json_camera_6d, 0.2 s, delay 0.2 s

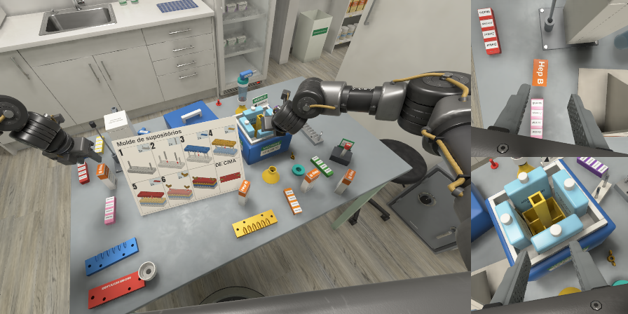R 134 -115 791, -9 -3 100, 99 -9 8, 48. L -491 9 710, -2 35 94, 99 -10 6, 47. Base. Head -6 52. Camera 771, 0 -62 -79
{"right": {"position": [0.134, -0.115, 0.791], "rotation": [-0.092, -0.995, -0.038, 0.992, -0.095, 0.082], "gripper": 0.048}, "left": {"position": [-0.491, 0.009, 0.710], "rotation": [-0.114, -0.933, 0.341, 0.993, -0.098, 0.062], "gripper": 0.047}, "base": [0.000, 0.000, 0.000], "head": [-0.104, 0.908]}

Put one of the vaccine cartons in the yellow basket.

{"right": {"position": [0.108, -0.036, 0.733], "rotation": [0.093, -0.994, 0.059, 0.994, 0.089, -0.065], "gripper": 0.048}, "left": {"position": [-0.515, 0.011, 0.759], "rotation": [-0.268, -0.833, 0.483, 0.963, -0.215, 0.164], "gripper": 0.047}, "base": [0.000, 0.000, 0.000], "head": [-0.101, 0.908]}
